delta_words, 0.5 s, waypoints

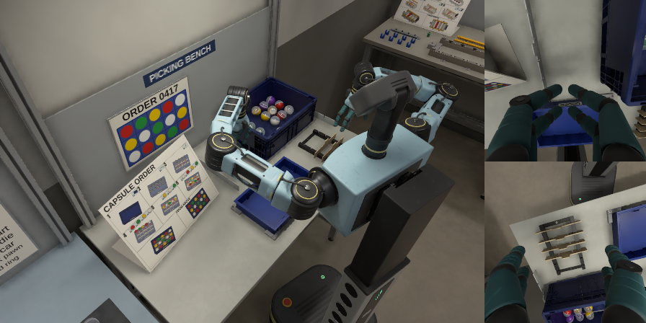R 443 921 1114, 0 100 0, -83 0 -55, 112, tips 19 -66 131, 19 66 131, -19 66 131, -19 -66 131. L -16 968 1044, 0 100 0, 75 0 66, 8, tips 19 12 130, 19 -12 130, -19 -12 130, -19 12 130. Base. Camera 1160, 0 72 69, 100 0 0

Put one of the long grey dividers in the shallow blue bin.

R right 0t500500500i500500500m500500500r500500500 L left 116 down 107 near 5 ccw 7 tipleft 1 open 5t500503501i500498501m500498501r500502501 B500500500
